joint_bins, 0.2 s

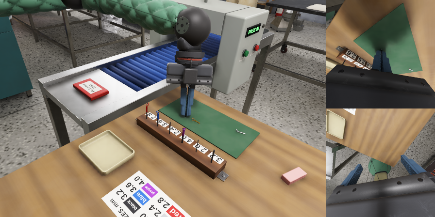R joints 111 49 -88 120 -69 99 -107, 620 -167 214, 0 0 -100, 0 -100 0, 110. L joints 94 38 -95 79 109 -74 -49, 937 182 19, 2 -35 -94, 100 6 0, 3. Torso joints 502. Camera 899 -299 365, -4 81 -58, 100 8 4

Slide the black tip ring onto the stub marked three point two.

128 128 128 128 128 128 128 255 132 128 128 128 130 125 129 0 129
